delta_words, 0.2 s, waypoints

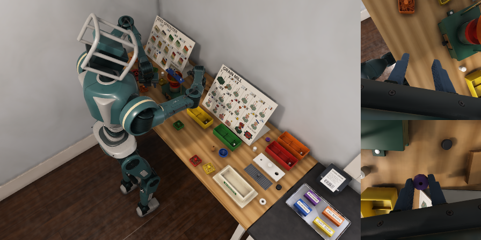R 109 1313 1214, 0 100 0, 58 0 82, 27. L -183 1173 1158, 0 95 31, 100 0 0, 43. Base. Camera 1371, 0 79 61, 100 0 0

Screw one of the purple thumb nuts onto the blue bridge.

R left 11 up 53 away 24 ccw 4 close 26 L right 0 B500500500
